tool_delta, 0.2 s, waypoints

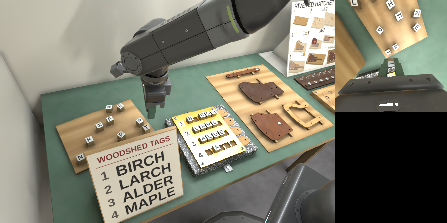R -1 462 419, -1 100 0, -17 0 98, 17. Base. Camera 554, 8 74 67, 99 -10 0

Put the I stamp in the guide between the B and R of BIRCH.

R438501500500499487483 B500500500
